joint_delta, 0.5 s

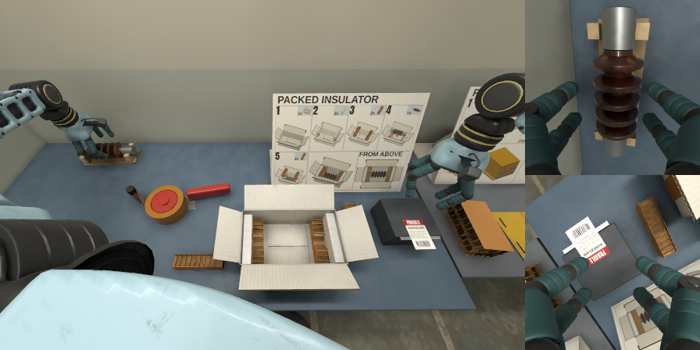R joints 94 43 -94 85 102 -100 -40, 485 -222 999, -24 0 -97, 14 99 -3, 46, tips 19 -31 131, 19 31 131, -19 31 131, -19 -31 131. L joints 115 91 -134 57 103 -61 -10, 365 723 895, 20 10 -98, -88 -43 -22, 67, tips 18 42 131, 19 -42 131, -19 -42 131, -19 42 131. Torso joints 713. Base. Head 23 54. Camera 120 30 1403, 54 22 -81, 38 -92 0

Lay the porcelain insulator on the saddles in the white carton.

R502500501500501498501500t500500500i500500500m500500500r500500500 L419452457451623575454471t500490500i500509500m500510500r500490500 T498 B500500500
